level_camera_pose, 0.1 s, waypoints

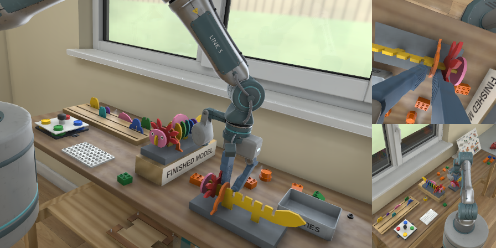R 149 407 666, -1 100 1, -80 -2 59, 16. Base. Camera 481, 4 35 94, 100 -10 0
R537602416499600501420498559016 B500500500

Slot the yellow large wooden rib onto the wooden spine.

R538602416499600502420498560016 B501500500
